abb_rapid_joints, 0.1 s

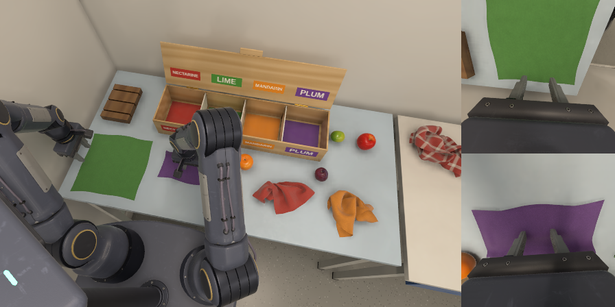R joints -29 60 -3 100 -28 33 54, 416 12 20, -1 0 -100, 1 100 0, 50. L joints 2 29 -36 111 -1 34 60, 374 400 91, 0 -1 -100, -100 -3 0, 46. Torso joints 567. Base. Camera 40 -208 1003, 42 8 -90, 18 -98 0
T_ROB_R: MoveAbsJ [-29.1,59.7,-2.8,100.3,-28.4,33.0,53.7], vmax, fine, tool0;
T_ROB_R: g_MoveTo 49.7;
T_ROB_L: MoveAbsJ [1.8,29.0,-35.7,110.5,-0.5,34.5,59.7], vmax, fine, tool0;
T_ROB_L: g_MoveTo 46.1;
Set_torso [566.6];
Set_base [0.0,0.0,0.0];

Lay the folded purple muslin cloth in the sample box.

T_ROB_R: MoveAbsJ [-29.0,60.6,-3.0,100.1,-28.5,32.3,53.8], vmax, fine, tool0;
